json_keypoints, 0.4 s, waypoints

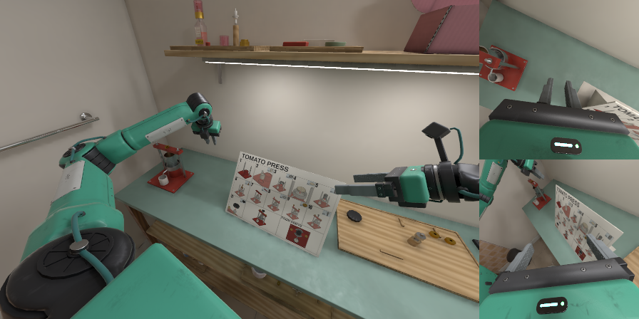R 510 -15 384, 13 81 -58, 91 -33 -25, 110. L 593 525 292, 37 19 -91, 41 -91 -2, 24. Base. Camera 128 53 657, 67 45 -58, 56 -83 0
{"right": {"points": [494.6, -111.9, 453.7, 451.0, 6.1, 400.7, 569.5, -36.4, 368.2]}, "left": {"points": [548.3, 501.8, 400.6, 602.2, 504.6, 291.2, 584.0, 545.0, 292.2]}, "base": [0.0, 0.0, 0.000]}

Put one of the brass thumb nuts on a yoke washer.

{"right": {"points": [494.0, -112.4, 453.8, 450.5, 5.7, 401.0, 569.0, -36.7, 368.5]}, "left": {"points": [549.5, 501.5, 400.9, 602.3, 504.2, 290.9, 584.3, 544.8, 292.3]}, "base": [30.8, -110.3, -0.002]}
